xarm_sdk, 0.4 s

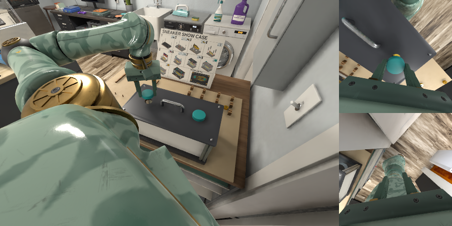R 262 -122 1187, 0 0 -100, -17 -99 0, 38. L 232 438 1080, 0 -1 -100, -89 45 -1, 46. Base. Head 57 49. Camera 94 65 1412, 35 55 -76, 84 -54 0
right.set_servo_cartesian([261.8, -121.6, 1186.7, 179.8, 0.2, -9.6])
right.set_gripper_position(292)
left.set_servo_cartesian([231.6, 438.5, 1079.6, -179.6, -0.2, -116.5])
left.set_gripper_position(356)
base.move(0.0, 0.0, 0.0)
head.move(57.2, 49.4)

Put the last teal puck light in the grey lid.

right.set_servo_cartesian([262.3, -121.4, 1186.6, 179.7, 0.2, -9.6])
left.set_servo_cartesian([230.7, 437.8, 1071.6, -179.7, -0.3, -116.5])
left.set_gripper_position(281)
base.move(0.0, -0.1, 0.0)
head.move(57.1, 49.3)
